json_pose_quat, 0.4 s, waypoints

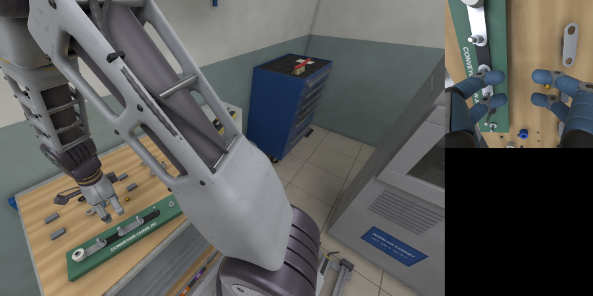R 713 128 84, 0 1 -100, 99 -13 0, 34, tips 18 -25 131, 18 25 130, -18 25 130, -18 -25 131. Base. Camera 242 127 604, 51 -57 -65, -74 -67 0
{"arm": {"position": [0.713, 0.128, 0.084], "rotation": [0.001, -0.752, -0.660, -0.003], "gripper": 0.034, "thumb": [0.018, -0.025, 0.131], "index": [0.018, 0.025, 0.130], "middle": [-0.018, 0.025, 0.130], "ring": [-0.018, -0.025, 0.131]}, "base": [0.000, 0.000, 0.000]}

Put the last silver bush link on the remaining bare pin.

{"arm": {"position": [0.756, 0.033, 0.084], "rotation": [-0.004, -0.737, -0.676, -0.003], "gripper": 0.033, "middle": [-0.018, 0.024, 0.131], "ring": [-0.018, -0.024, 0.131]}}
